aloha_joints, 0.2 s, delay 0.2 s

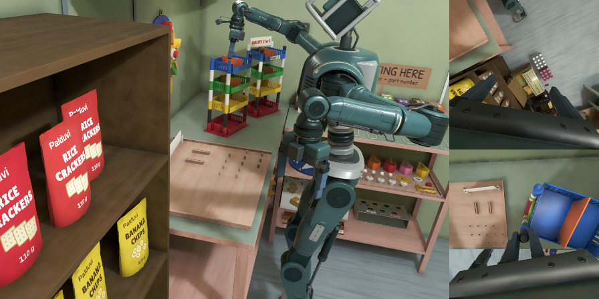R joints 114 56 -93 86 -80 100 19, 504 -339 1231, 14 3 -99, 20 -98 0, 20. L joints 90 136 -79 120 -84 99 -143, 121 558 1113, 1 0 -100, -80 61 -1, 110. Torso joints 491. Base. Camera 143 1417 1580, 18 -89 -42, -97 -23 7
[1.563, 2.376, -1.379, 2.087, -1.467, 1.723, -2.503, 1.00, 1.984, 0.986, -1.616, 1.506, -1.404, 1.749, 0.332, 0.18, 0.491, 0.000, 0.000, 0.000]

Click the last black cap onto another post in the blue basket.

[1.563, 2.376, -1.379, 2.086, -1.468, 1.723, -2.503, 1.00, 1.974, 0.998, -1.614, 1.520, -1.407, 1.731, 0.344, 0.06, 0.491, 0.000, 0.000, 0.000]
